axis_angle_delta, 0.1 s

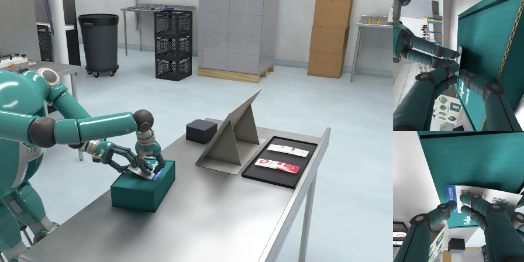R 649 -70 113, 0 35 -94, -100 2 1, 5, tips 0 -11 145, 12 10 147, -12 11 147. L 572 -60 120, 94 0 -34, -34 0 -94, 0, tips 0 7 145, 12 -5 146, -12 -6 146. Base. Camera 1084 -1325 797, -20 91 -37, 98 22 1

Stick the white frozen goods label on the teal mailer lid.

right position: 0.0 0.0 -1.0; rotation: 0.70 -0.44 -0.56 0.1; gripper: 0.5; thumb: 0.0 0.0 0.0; index: 0.0 0.0 0.0; middle: 0.0 0.0 0.0
left position: 0.0 0.0 0.0; thumb: 0.0 -0.9 -0.4; index: 0.0 0.8 -0.4; middle: 0.0 0.6 -0.3
base: 0.0 0.0 0.0
